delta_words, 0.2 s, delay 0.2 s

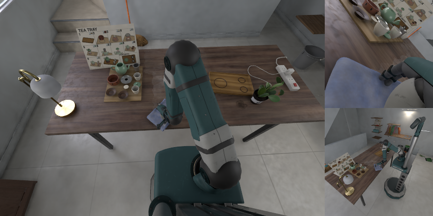R -6 822 420, -3 100 9, -41 -9 91, 96, tips 16 -10 123, 21 106 124, 4 106 125. Base. Head 0 60. Camera 848, 0 87 50, 100 0 0

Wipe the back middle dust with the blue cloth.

R left 105 down 2 near 13 ccw 12 tipleft 1t503501501m500500500 B500500500
